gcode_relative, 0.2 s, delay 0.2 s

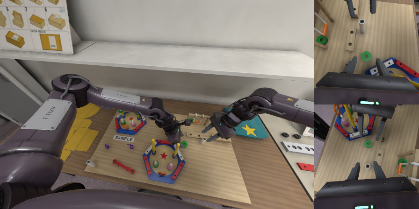R 430 -206 110, -14 42 -89, 95 32 0, 40. L 409 -83 58, 0 -51 -86, -100 0 0, 58. Base. Camera 135 10 622, 68 11 -73, 16 -99 0

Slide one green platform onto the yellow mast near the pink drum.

T1 G91 G1 X1.4 Y-5.1 Z-6.0 A-0.5 B-0.2 C-0.2 S40.2
T2 G91 G1 X0.5 Y0.2 Z-0.2
